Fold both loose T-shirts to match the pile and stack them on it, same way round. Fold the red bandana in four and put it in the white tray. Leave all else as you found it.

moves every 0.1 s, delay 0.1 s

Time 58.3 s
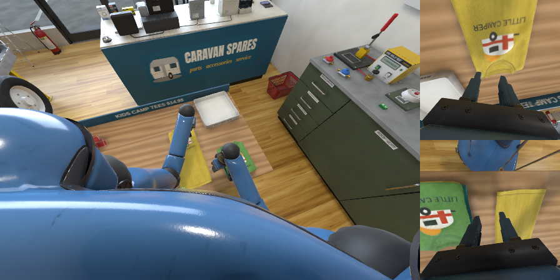C562 R510687310483599500413485452040e552650239 L463687374486597521401485501040e455647286 E515562

R500498501501500500500 L499498498
hold
hold
hold
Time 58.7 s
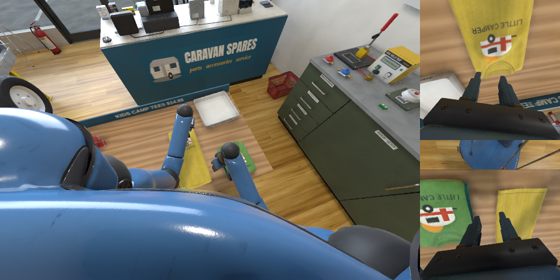C562 R510686310484599501413486452040e552650240 L463687373487597521401486502040e455648285 E515562

B499499505
B496496515
B493492528
B490489541
B487486552
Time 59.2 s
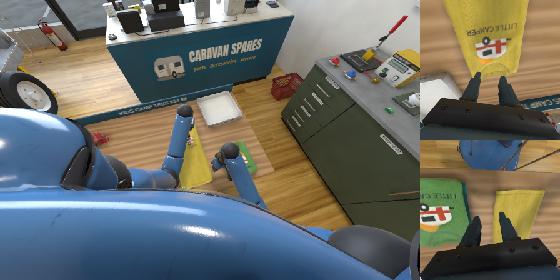C562 R510687310484599501413486452040e552650239 L463687373487597520401486501040e455648284 E515562

B485483561
B483481568
B483480572
B482479574
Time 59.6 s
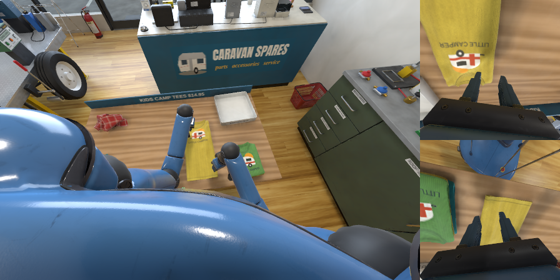C562 R510686310484599501413486452040e553650240 L463687373487597521401486501040e454648282 E515562

L500500500 B483479574
B483481570
B485483563
B487485555
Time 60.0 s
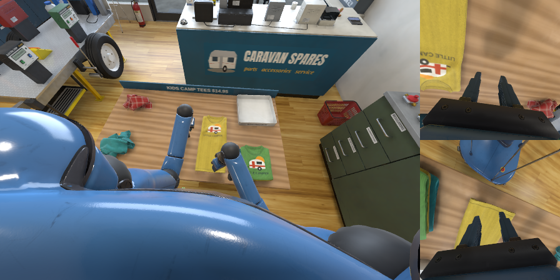C562 R510686310484599501413486452040e552650240 L463687373487597521401486501040e455648285 E515562

B489487545
B492491533
B495495520
hold
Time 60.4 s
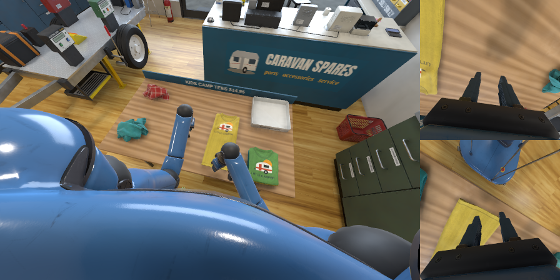C562 R510686310484599502413486452040e552650240 L463687373487597521401486501040e455648285 E515562

hold
hold
hold
hold
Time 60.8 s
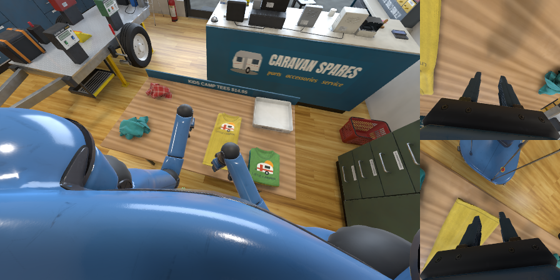C562 R510686310484599501413486452040e552650239 L463687373487597521401486501040e455648284 E515562

hold
E496499
E479497
E455494
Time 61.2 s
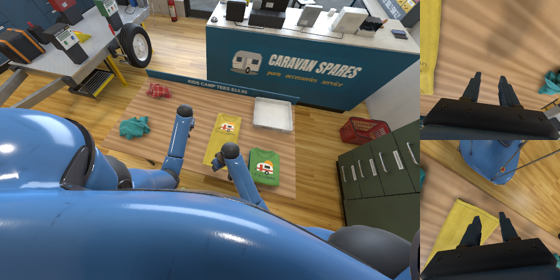C562 R510686310484599501414486452040e552650240 L462687373486597521401486501040e454648285 E515562

E441492
E447493
hold
hold
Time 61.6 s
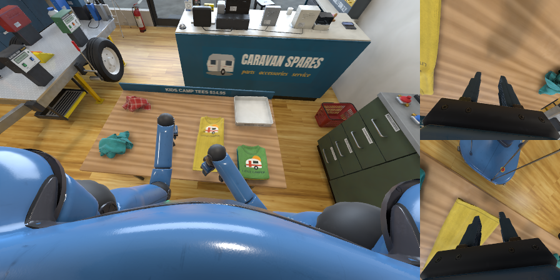C560 R495687310484599498425486435040e551651250 L435687362483597517403486481040e446648274 E503560

hold
hold
hold
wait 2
R502500503500499500500 L502500501500502500500
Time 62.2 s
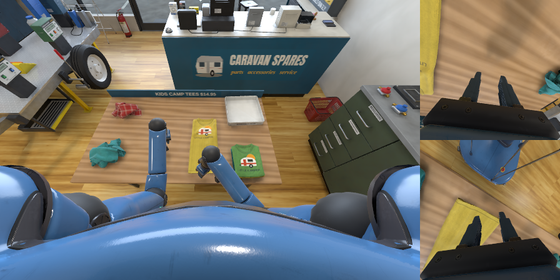C560 R491687310484599497429486431040e550651252 L429687359482597517404486476040e444648271 E500560

R504500506500498499500 L505500502499505500500
R505500509500498499500 L508500503498507499500
R507501513501497499500 L510501503498510499500
R510502517501496498500 L512501504497513499500
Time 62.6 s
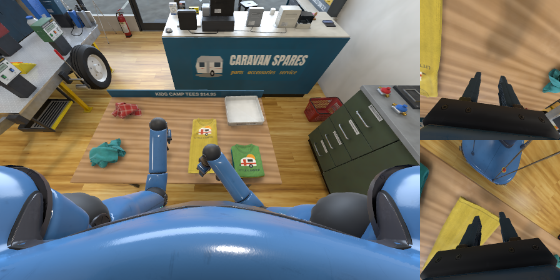C560 R492687312485599497430487430040e549651254 L431687359483597516403486482040e444648272 E500560

R511501519501495498500 L514501505497514499500
R511501520501495498500 L515501505497515499500
R511502519501495497504 L515502505496516499505
R511502519501495497500 L515501505496516499500
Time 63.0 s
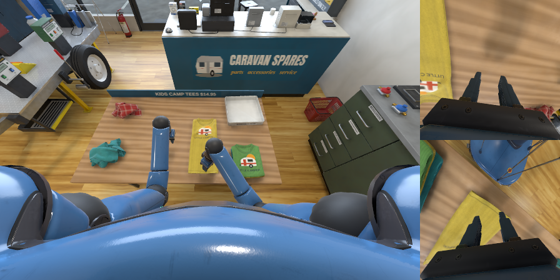C560 R497688320488599497435490425040e547650258 L437688361488598515401487504040e445647274 E500560

R511502520501495498500 L515501505496515499500
R511502520501495498500 L515502505497515499500
R510502519501495497500 L514502505497515499500
R509501518501495498500 L514502504496516499500
